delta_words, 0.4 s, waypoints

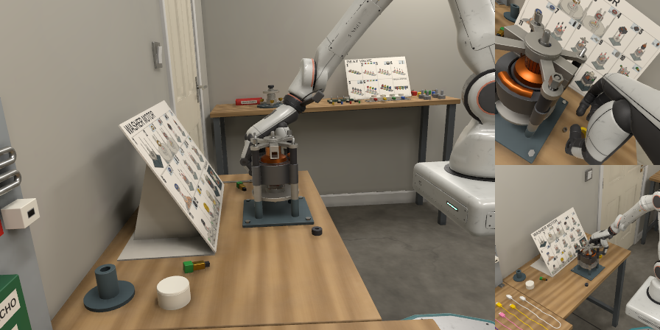R 40 308 985, 1 99 -10, -100 0 -8, 9, tips 24 45 155, 25 89 157, 9 62 105, -14 57 94, -31 55 84. Base. Camera 1165, -2 27 96, 100 6 0

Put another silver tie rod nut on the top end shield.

R right 2 down 19 away 2 ccw 2 tipleft 1 open 1t500500500i500500500m499500500r500501500l500501500 B500500500
